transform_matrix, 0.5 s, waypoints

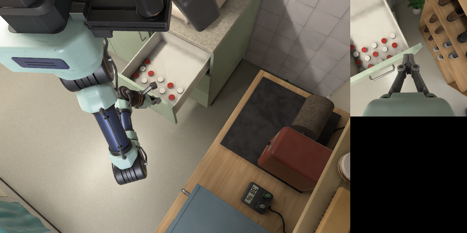R 81 157 268, 47 34 -82, 59 -81 0, 0. Base. Camera 300 -317 1337, -11 35 -93, 99 9 -8
matrix: 0.656 0.591 0.469 0.081 0.484 -0.807 0.339 0.157 0.579 0.004 -0.815 0.268; gripper: 0.000
base: 0.000 0.000 0.000

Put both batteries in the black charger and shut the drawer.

matrix: 0.468 0.812 0.350 -0.037 0.651 -0.584 0.485 0.180 0.598 0.001 -0.802 0.214
